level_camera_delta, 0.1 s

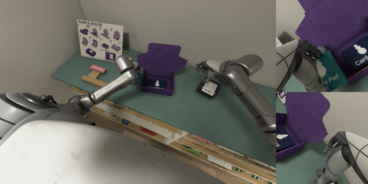R 376 496 429, -2 100 9, -25 -9 96, 29, tips 15 19 123, 16 83 124, 7 47 80, -11 43 71. L -10 576 496, 9 100 -3, -24 0 -97, 96, tips 9 8 133, 25 -103 135, 6 -104 135, -12 -104 131. Base. Head 24 57. Camera 699, 0 84 54, 100 0 0

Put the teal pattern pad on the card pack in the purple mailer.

R500500500500500500501t500500500i500500500m500499499r500500500 L554500501501496500485t499481503i499510501m500506500r500503500 B500500500
